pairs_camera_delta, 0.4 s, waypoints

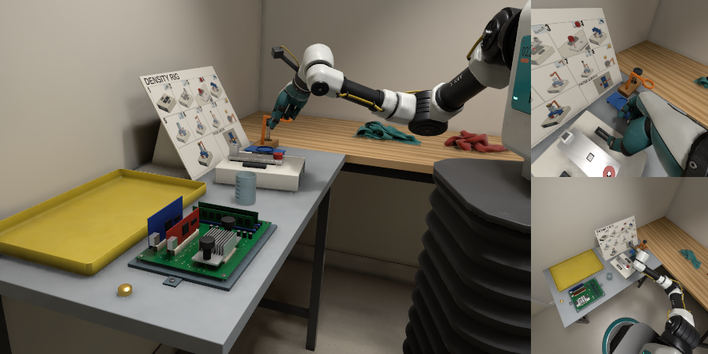R 20 -151 1199, -48 86 20, -5 -25 97, 25, tips 15 19 125, 15 75 125, 6 43 74, -10 40 66, -21 39 60. Base. Camera 396, 4 -94 -33

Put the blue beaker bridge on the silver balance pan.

position x=-2 y=+43 z=+15 rotation rx=-0.1 ry=+0.0 rz=+0.0 grip=-1 thumb thumb_x=+0 thumb_y=+0 thumb_z=+0 index index_x=+0 index_y=+0 index_z=+0 middle middle_x=+0 middle_y=+0 middle_z=+0 ring ring_x=+0 ring_y=+0 ring_z=-1 little little_x=+1 little_y=+0 little_z=-1 | base forward=+0 left=+0 turn_left=+0.0
